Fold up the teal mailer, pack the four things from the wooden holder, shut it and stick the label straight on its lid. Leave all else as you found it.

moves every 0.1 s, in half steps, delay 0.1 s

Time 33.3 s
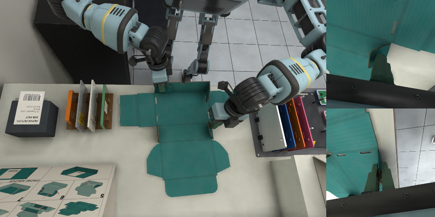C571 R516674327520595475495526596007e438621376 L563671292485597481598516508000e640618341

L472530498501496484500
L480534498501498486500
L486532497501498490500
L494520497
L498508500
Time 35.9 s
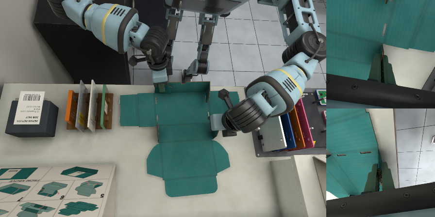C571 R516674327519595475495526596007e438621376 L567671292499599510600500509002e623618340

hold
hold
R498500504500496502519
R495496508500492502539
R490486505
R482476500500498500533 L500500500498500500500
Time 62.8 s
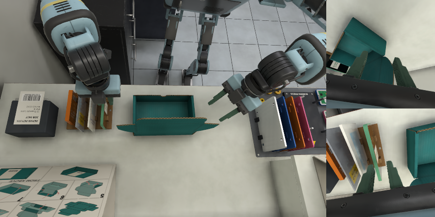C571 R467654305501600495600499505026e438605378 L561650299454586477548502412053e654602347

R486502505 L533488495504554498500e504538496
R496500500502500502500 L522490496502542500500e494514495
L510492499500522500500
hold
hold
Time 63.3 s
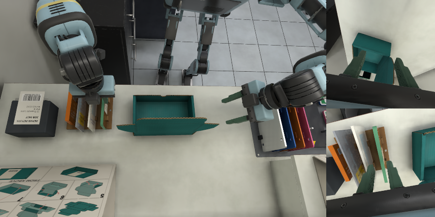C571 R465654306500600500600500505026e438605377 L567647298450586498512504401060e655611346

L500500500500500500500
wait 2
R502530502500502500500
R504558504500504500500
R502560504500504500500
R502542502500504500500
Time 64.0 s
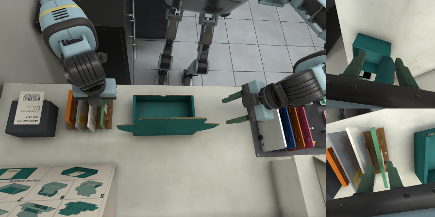C571 R465660306500600500600500503026e438608377 L567647298450586498512504401060e655611346

R502522502 L500500500
hold
hold
R500500500500500500494
hold
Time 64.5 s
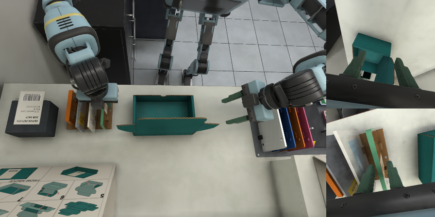C571 R465666307499600500600500501026e437611378 L567647298450587498512504401060e655611346

R500500500500500500494
hold
R500500500500500500495
hold
R500500500500500500497
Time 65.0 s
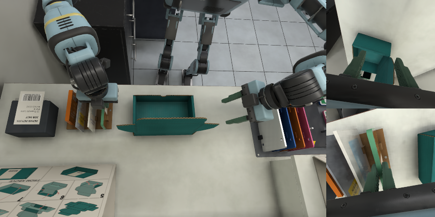C571 R465666307500600500600500501009e437611378 L567647298450587498512504401060e655611346

hold
hold
hold
R500476500
R502450500e504474502
R516426499498496500500
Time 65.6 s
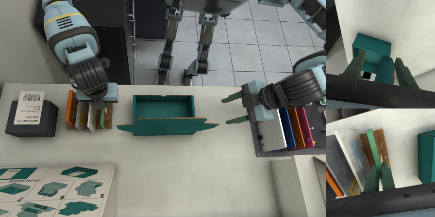C571 R465664307499600500600501501008e437610378 L567647298450587498512504401060e655612346

R534420503498488502500
R562436503495458506500
R586464502493426509500e526476482
R598484499491412509500e530482477
R599496495491410509500e532494473
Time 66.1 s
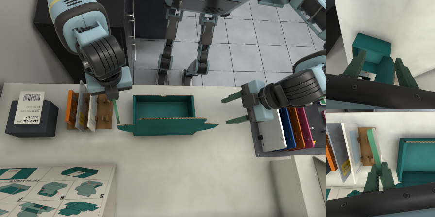C571 R478648307497600496594505533008e442602375 L567647298450587498512504401060e655612346

R598502486489410511500e537500469
R596504478489410511500e543496468
R595506472489410509500e547498466
R591506470491414509500e549504466
R577504475491428507500e543506472
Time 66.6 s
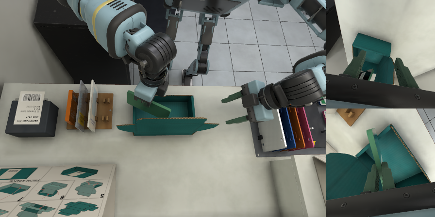C571 R505648302497598481535518592008e453601366 L567647298450587498512504401060e655612346

R556504481494446505500e530502483
R529502490496472504500e515504491
Re502504498
hold
hold
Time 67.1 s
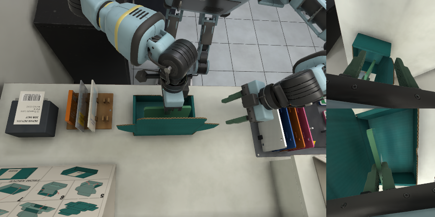C571 R518649298501597476494524597008e460602361 L567647298450587498512504401060e655612346

R499530490484500499500
R500558482468500497500
R501572486464500497500e465534513
R503568492464498497500e471534514 Le500496500
R502556496470498497500e477530510
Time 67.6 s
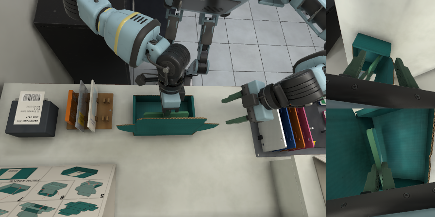C571 R518660295502591458495542591008e455607363 L567647298450587498512504401060e655611346

R502542500478500496520
R502520498488500497500
R500508500496500500521
R500500496502500500500
R500502496504500500500
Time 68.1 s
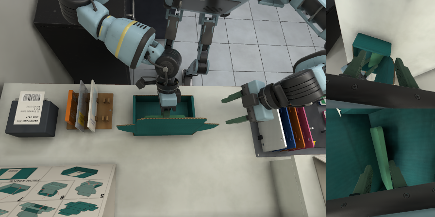C571 R518669294503582443496557582036e452613365 L567647298450586498512504401060e655611346

R499514506508500501500
R498528518514500501500
R498536518520500502500
R499538516524500502500
R499526516526500502500
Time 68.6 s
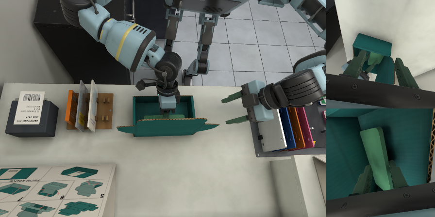C571 R518674296503588452495548588036e453614364 L567647298450587498512504401060e655611346

R498508518528500502500
R498500522528500502500
R498494520524500502500
R499494512516500501500
hold
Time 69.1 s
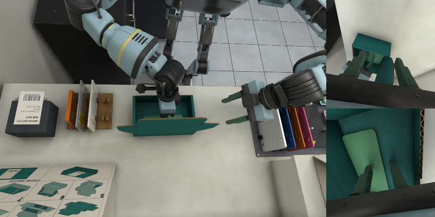C571 R517677301501597475494525597036e457615361 L567647298450587498512504401060e655611346

hold
R498456504e495472506
R491412507500506500497e491452509
R465406505502534498500e484452517 Le500498500
R436428500506560495497e478466520
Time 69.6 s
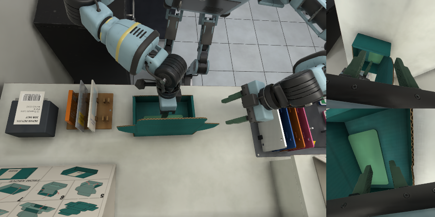C571 R517667303501597478496522597034e456609362 L567647298450587498512504401060e655611346

R412452494509572493500e470482523
R400470493509574491500e466492525
R396480495509574491500e466492527
R394488499509572493497
R393492503508572495500
